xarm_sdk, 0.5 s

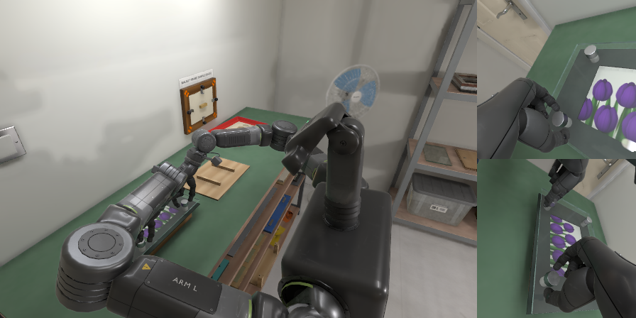R 536 -87 78, -1 -1 -100, 38 93 -1, 19, tips 15 23 124, 15 70 125, 7 43 74, -10 40 66, -22 39 59. L 533 112 77, 0 0 -100, -60 -80 0, 19, tips 15 -23 125, 15 -71 126, 6 -43 74, -10 -40 66, -21 -39 60. Base. Camera 43 441 652, 41 -76 -50, -88 -48 1
right.set_servo_cartesian([535.9, -86.7, 77.9, -179.6, -0.1, 157.8])
right.set_gripper_position(168)
right.move_thumb(14.7, 22.9, 124.0)
right.move_index(15.3, 70.5, 125.3)
right.move_middle(6.5, 43.3, 74.0)
right.move_ring(-9.9, 40.4, 66.0)
right.move_little(-21.6, 39.2, 59.2)
left.set_servo_cartesian([532.7, 112.5, 76.6, 179.7, 0.1, -36.5])
left.set_gripper_position(172)
left.move_thumb(15.1, -22.7, 124.6)
left.move_index(15.3, -71.0, 125.6)
left.move_middle(6.2, -43.2, 73.9)
left.move_ring(-9.7, -39.6, 65.9)
left.move_little(-21.2, -39.1, 59.7)
base.move(0.0, 0.0, 0.0)

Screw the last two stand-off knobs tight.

right.set_servo_cartesian([536.4, -87.3, 77.6, -180.3, -0.1, 184.3])
right.set_gripper_position(75)
right.move_thumb(14.9, 29.7, 124.0)
right.move_index(15.7, 62.0, 125.4)
right.move_middle(6.5, 43.7, 73.8)
right.move_ring(-10.0, 40.7, 65.7)
right.move_little(-20.9, 39.0, 59.3)
left.set_servo_cartesian([532.9, 112.1, 77.5, 180.2, 0.4, -10.4])
left.set_gripper_position(55)
left.move_thumb(15.3, -33.4, 124.7)
left.move_index(15.4, -65.0, 125.8)
left.move_middle(6.1, -43.3, 74.2)
left.move_ring(-9.8, -39.7, 66.0)
left.move_little(-20.9, -39.8, 59.1)
base.move(0.0, -0.1, 0.0)
